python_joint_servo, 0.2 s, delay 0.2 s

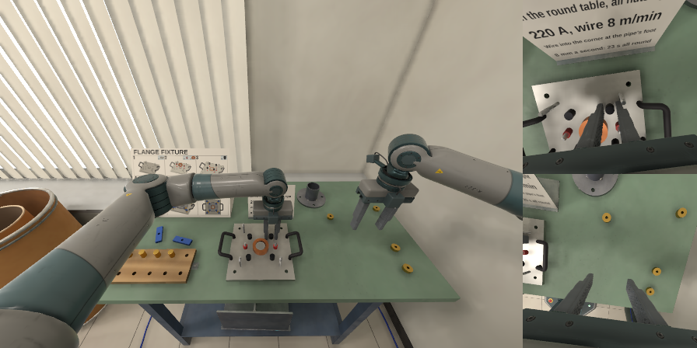R joints 80 62 -71 122 -89 101 -120, 497 -336 304, 0 1 -100, 0 -100 -1, 70. L joints 78 12 -88 98 77 -91 86, 548 -39 176, 0 0 -100, 1 -100 0, 25. Torso joints 715. Base. Head 0 35. Camera 143 -3 756, 81 0 -58, 0 -100 0
right.servo_j([1.400, 1.082, -1.246, 2.132, -1.548, 1.755, -2.102])
right.gripper.move(0.070)
left.servo_j([1.353, 0.207, -1.541, 1.707, 1.352, -1.585, 1.501])
left.gripper.move(0.025)
torso.move(0.715)
base.move(0.000, 0.000, 0.000)
head.move(0.000, 0.619)

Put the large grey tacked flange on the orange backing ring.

right.servo_j([1.431, 0.879, -1.261, 1.833, -1.614, 1.786, -2.207])
right.gripper.move(0.073)
left.servo_j([1.389, 0.207, -1.513, 1.723, 1.392, -1.619, 1.513])
